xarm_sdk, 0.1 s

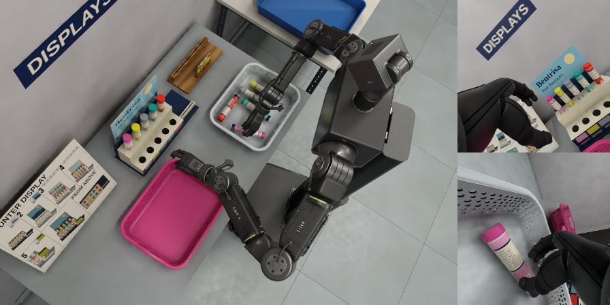R 328 -81 54, 39 3 -92, -7 100 0, 34, tips 13 16 105, 20 62 105, 5 63 106, -8 34 56, -18 33 50. L 512 250 319, 45 -12 -88, -85 23 -47, 54, tips 13 -6 105, 20 -72 106, 5 -72 106, -8 -34 55, -18 -33 50. Base. Camera 390 704 1641, -1 -38 -93, -94 -31 14
right.set_servo_cartesian([327.7, -81.3, 54.0, 180.0, 23.0, -175.9])
right.set_gripper_position(358)
right.move_thumb(12.9, 16.2, 104.7)
right.move_index(19.8, 62.4, 105.1)
right.move_middle(5.3, 62.9, 105.7)
right.move_ring(-8.3, 33.7, 55.6)
right.move_little(-17.8, 33.2, 50.1)
left.set_servo_cartesian([511.7, 250.4, 318.7, -152.0, 0.0, -105.3])
left.set_gripper_position(568)
left.move_thumb(12.8, -5.9, 104.6)
left.move_index(19.8, -72.5, 105.5)
left.move_middle(5.0, -72.3, 105.7)
left.move_ring(-8.0, -34.1, 55.3)
left.move_little(-17.8, -32.9, 50.1)
base.move(0.0, 0.0, 0.0)

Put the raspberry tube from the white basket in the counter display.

right.set_servo_cartesian([330.8, -81.2, 47.5, 180.0, 23.0, -175.9])
right.set_gripper_position(361)
right.move_thumb(13.0, 15.9, 104.7)
right.move_index(19.7, 62.7, 105.5)
right.move_middle(5.3, 63.1, 105.8)
right.move_ring(-8.4, 33.6, 54.9)
right.move_little(-18.0, 33.3, 49.9)
left.set_servo_cartesian([511.7, 250.4, 318.6, -152.0, 0.0, -105.3])
left.set_gripper_position(569)
left.move_thumb(13.1, -5.5, 104.4)
left.move_index(19.8, -72.4, 105.5)
left.move_middle(5.0, -71.8, 105.7)
left.move_ring(-8.1, -34.4, 55.5)
left.move_little(-17.4, -33.0, 49.6)
base.move(-0.1, -0.1, 0.0)
